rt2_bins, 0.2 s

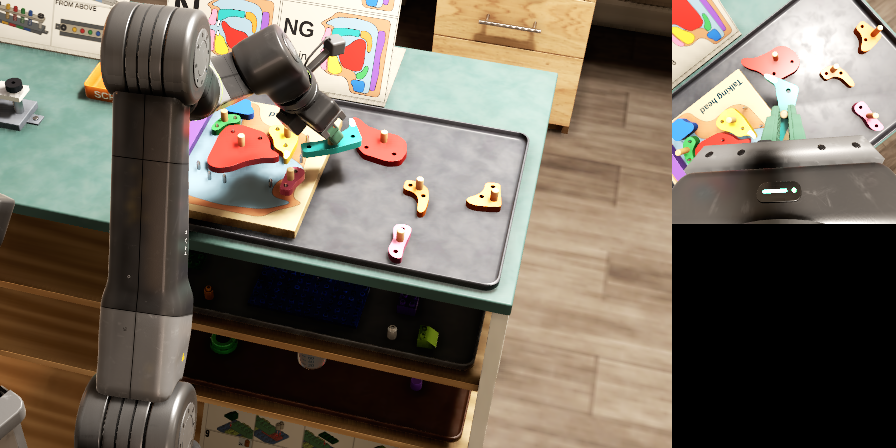R 646 165 108, 51 -11 -85, -20 -98 1, 11. Base. Camera -416 -621 1168, 59 43 -69, 60 -80 2

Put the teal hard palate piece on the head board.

0 105 147 128 128 127 99 255 128 128 128
